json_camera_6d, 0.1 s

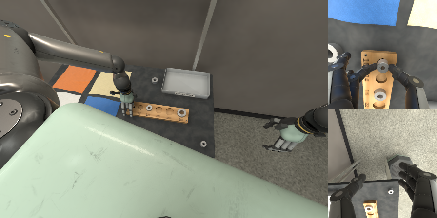R 474 124 542, -1 45 89, -16 88 -44, 77, tips 0 -48 145, 23 46 147, 0 47 147, -23 46 147. L -209 -32 777, -5 44 90, 17 -88 44, 22, tips 0 22 145, 23 -78 145, 0 -18 146, -23 -78 145. Base. Camera 735, 0 -44 -90
{"right": {"position": [0.474, 0.124, 0.542], "rotation": [0.987, 0.145, -0.067, -0.160, 0.882, -0.443], "gripper": 0.077, "thumb": [0.000, -0.048, 0.145], "index": [0.023, 0.046, 0.147], "middle": [0.000, 0.047, 0.147], "ring": [-0.023, 0.046, 0.147]}, "left": {"position": [-0.209, -0.032, 0.777], "rotation": [-0.985, -0.171, 0.032, 0.168, -0.884, 0.437], "gripper": 0.022, "thumb": [0.000, 0.022, 0.145], "index": [0.023, -0.078, 0.145], "middle": [0.000, -0.018, 0.146], "ring": [-0.023, -0.078, 0.145]}, "base": [0.000, 0.000, 0.000]}

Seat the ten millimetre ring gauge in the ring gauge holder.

{"right": {"position": [0.474, 0.124, 0.542], "rotation": [0.987, 0.145, -0.068, -0.160, 0.882, -0.443], "gripper": 0.077, "thumb": [0.000, -0.047, 0.145], "index": [0.023, 0.047, 0.147], "middle": [0.000, 0.046, 0.147], "ring": [-0.023, 0.046, 0.147]}, "left": {"position": [-0.209, -0.031, 0.776], "rotation": [-0.985, -0.171, 0.032, 0.168, -0.884, 0.437], "gripper": 0.008, "thumb": [0.000, 0.010, 0.141], "index": [0.023, -0.078, 0.145], "middle": [0.000, 0.002, 0.139], "ring": [-0.023, -0.078, 0.145]}, "base": [0.000, 0.000, 0.000]}
